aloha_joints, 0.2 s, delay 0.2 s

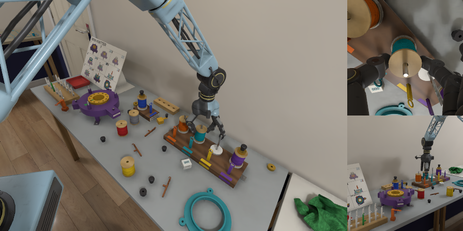R joints 43 46 -22 97 23 39 23, 419 -619 98, 0 -5 -100, -16 -99 5, 42, tips 0 -34 176, 30 97 176, 0 31 178, -30 97 176. Torso joints 513. Base. Camera -113 -321 645, 75 -22 -63, -22 -97 8
[0.758, 0.805, -0.388, 1.684, 0.393, 0.687, 0.397, 0.28, 0.000, -0.034, 0.176, 0.030, 0.097, 0.176, 0.000, 0.031, 0.178, -0.030, 0.097, 0.176, 0.513, 0.000, 0.000, 0.000]

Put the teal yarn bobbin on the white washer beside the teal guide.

[0.759, 0.807, -0.387, 1.684, 0.394, 0.686, 0.397, 0.30, 0.000, -0.037, 0.176, 0.030, 0.098, 0.175, 0.000, 0.033, 0.178, -0.030, 0.098, 0.176, 0.513, 0.000, 0.000, 0.000]
